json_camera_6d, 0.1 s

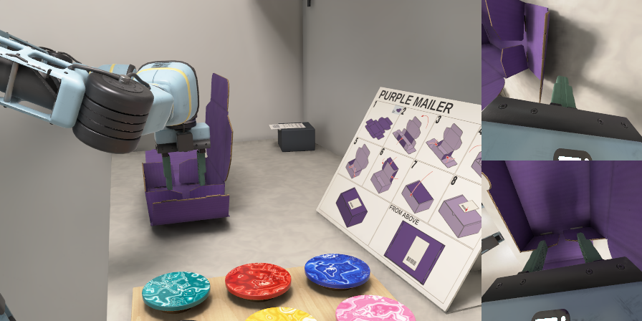R -119 45 1042, 5 96 27, 96 -11 24, 59. L -187 -18 1415, 31 92 -24, -15 30 94, 0. Base. Camera 397, -4 -96 -26
{"right": {"position": [-0.119, 0.045, 1.042], "rotation": [-0.265, -0.247, 0.932, 0.963, -0.113, 0.244], "gripper": 0.059}, "left": {"position": [-0.187, -0.018, 1.415], "rotation": [-0.938, 0.257, -0.234, -0.153, 0.300, 0.942], "gripper": 0.000}, "base": [0.000, 0.000, 0.000]}

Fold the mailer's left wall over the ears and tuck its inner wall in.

{"right": {"position": [-0.117, 0.054, 1.043], "rotation": [-0.263, -0.245, 0.933, 0.964, -0.103, 0.244], "gripper": 0.060}, "left": {"position": [-0.180, -0.001, 1.395], "rotation": [-0.934, 0.247, -0.258, -0.150, 0.385, 0.911], "gripper": 0.021}, "base": [0.000, 0.000, 0.000]}
